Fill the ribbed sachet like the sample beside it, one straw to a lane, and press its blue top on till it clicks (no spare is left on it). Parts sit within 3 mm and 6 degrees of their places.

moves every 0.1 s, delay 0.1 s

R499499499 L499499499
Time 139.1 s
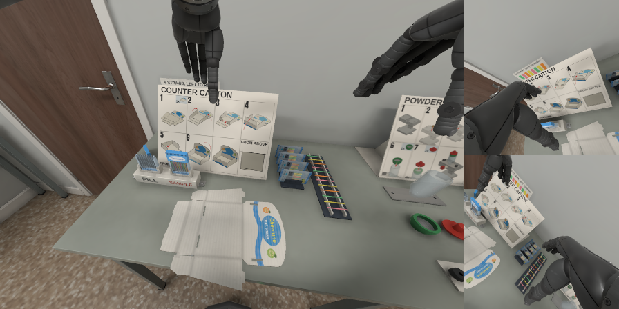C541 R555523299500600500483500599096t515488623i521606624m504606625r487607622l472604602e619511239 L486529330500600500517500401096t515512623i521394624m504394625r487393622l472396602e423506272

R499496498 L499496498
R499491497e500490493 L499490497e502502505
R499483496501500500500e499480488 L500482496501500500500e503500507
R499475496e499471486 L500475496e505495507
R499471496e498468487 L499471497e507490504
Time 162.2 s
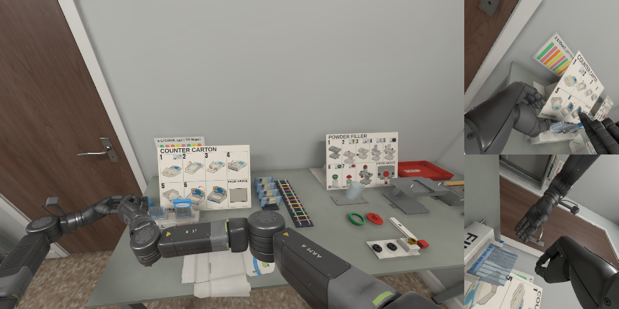C533 R416616346496520598401490498000t516542624i517553626m506543569r490541560l478540555e520600303 L394630350598518510513486402030t515476625i521431626m504431625r488430622l473428609e384609252

Rt498460502i498536501m500500503r500500502l500500501
Rt500455499i499544496m500500505r500500503l500500502
Rt501467497m500500502r500501503l501499504
Rt501481496i500519495m500500502r500500502l501499503
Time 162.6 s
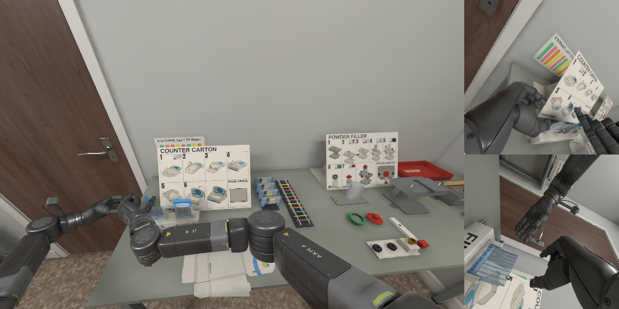C533 R416616346496520598401490498044t514506627i515586628m506543572r490541562l478540556e520600303 L394630350598518510513486402030t515476625i521431626m504431625r488430622l473428609e384609252

Rt500492498i500510497r500500502l500500502
Rr500499501
R502498499t500504501i500498500r500499501
R507497498498500502500t500510501i500489501r500499501
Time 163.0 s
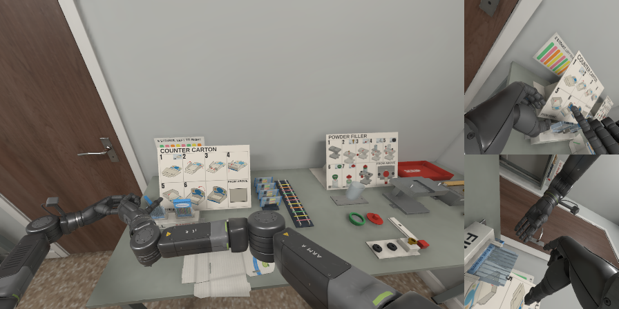C533 R416616346496520598401490498071t515488623i515605624m506543574r490541565l478539559e520600303 L394630350598518510513486402030t515476625i521431626m504431625r488430622l473428609e384609252

R512497497495501505500t500515501i500488501
R517497495490503509500t500512498i500491498
R519497492487506511500t500511493i500490490
R521498490485508513500t501512484i501488482e510504502
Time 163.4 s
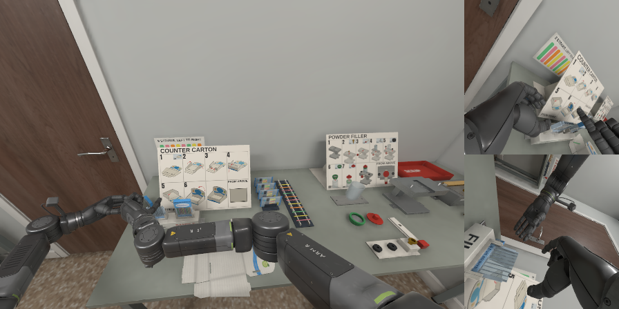C533 R419615345496526596401484500049t515502624i515591625m506543574r490540566l478539560e524601304 L394630350598518510513486402030t515476625i521431626m504431625r488430622l473428609e384609252

R521499488485510513500t501510485i501490485e508500503
R522501488486511512500t500510490i501491493e507496505
R523502487486512511500t501511496i501490498e506502501
R526504487487512511500t501510499i501488500e507505499
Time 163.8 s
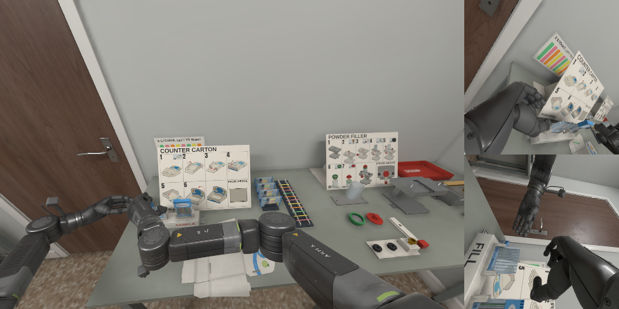C533 R427616341501544590406469516028t516516608i516576608m506543574r490540566l478539560e528603304 L394630350598518510513486402030t515476625i521431626m504431625r488430622l473428609e384609252

R527505488487513511500t501509500i501490500e508504500
R528507489487514511500t501506500i501495500e508506498
R528508492487514511500t500504500i500497500e508511495
R529509493488514511500t499499500
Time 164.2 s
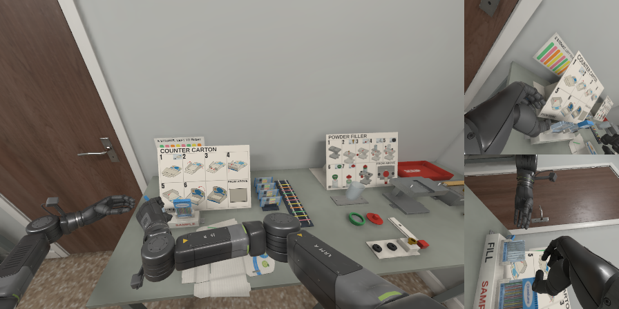C533 R437619336507559580416460537010t517528607i518563608m507543574r490540566l478539560e531604305 L394630350598518510513486402030t515476625i521431626m504431625r488430622l473428609e384609252

R530509494488514511500t499496499i500496499m500500498r500500498l501500498
R531510496488515511500t500501500i500499500m500500501r499500500l501500500
R531511498488514511500t501501499i500499499m500500501r500500501
R531512501488514511500t501503499i500499499m500500499r500500499l500500499
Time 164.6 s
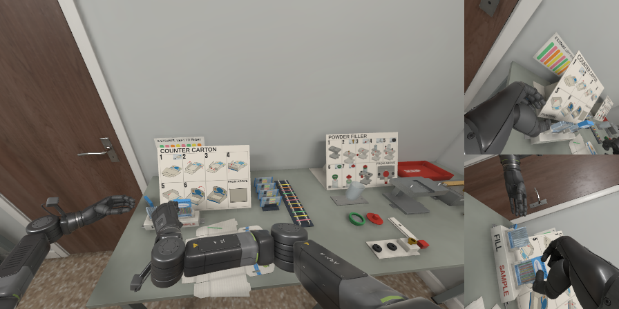C533 R446623334510571569429456556010t517527606i518561608m507543573r490540565l479539559e537611301 L394630350598518510513486402030t515476625i521431626m504431625r488430622l473428609e384609252

R531512502488514511500t500503500i500501500m500501500r500500501l500500501e516513491
R530513503487514510500t500501500i500499500r500500499l500501500e516512492
R530513505487514510500t500501501i500501501r500500501l500500501e517511491
R529514506487514510500t500501500e517512490
